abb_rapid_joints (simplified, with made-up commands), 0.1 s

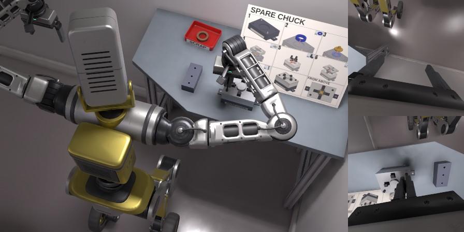R joints 107 74 -86 123 -75 104 -134, 336 -302 133, 0 0 -100, -7 100 0, 4. L joints 14 115 16 118 127 -103 33, 278 352 234, 0 0 -100, 0 100 0, 110. Torso joints 301. Base. Camera -487 -399 1408, 44 17 -88, 31 -95 -2
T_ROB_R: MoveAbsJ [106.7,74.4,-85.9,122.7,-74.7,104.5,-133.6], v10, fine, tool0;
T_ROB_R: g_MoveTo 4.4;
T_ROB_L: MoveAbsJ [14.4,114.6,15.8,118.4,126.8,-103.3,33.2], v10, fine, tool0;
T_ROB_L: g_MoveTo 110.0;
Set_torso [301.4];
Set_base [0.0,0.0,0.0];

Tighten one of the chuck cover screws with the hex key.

T_ROB_R: MoveAbsJ [106.4,74.0,-85.6,122.7,-74.7,104.4,-116.7], v20, fine, tool0;
T_ROB_R: g_MoveTo 0.0;
Set_base [-0.1,0.0,0.0];
